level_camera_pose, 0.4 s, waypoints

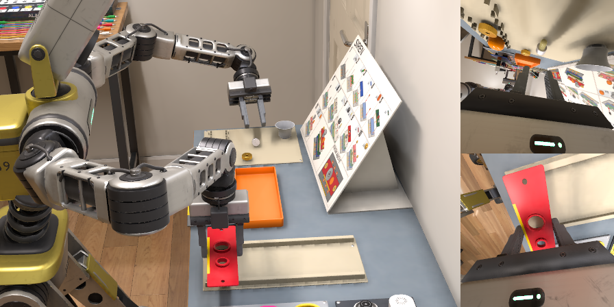R -56 853 1207, 0 100 0, 100 0 2, 57. L 25 847 1761, 12 52 -85, 99 0 14, 32. Base. Camera 912, -2 47 88, 100 5 0
R486713552500600500600500502057 L506712690512552415599500514032 B500500500

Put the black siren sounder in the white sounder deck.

R486713552500600500600500502050 L506724690511552415599500513032
